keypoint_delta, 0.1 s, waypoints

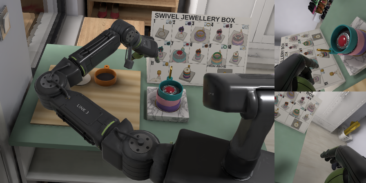R 500 631 771, 0 100 0, 30 0 95, 96, tips 15 -12 123, 21 106 124, 4 106 125, -13 107 122, -28 104 102. L 76 762 1076, -11 85 51, -99 -5 -14, 70, tips 15 12 123, 15 -104 124, 6 -43 74, -10 -40 66, -21 -39 59. Base. Camera 951, 4 65 76, 100 -7 0

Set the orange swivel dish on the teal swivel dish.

R500500500499500499499500500 L477502533488511465492510491t500500500i500498500m500500500r500500499l500500500 B500500500
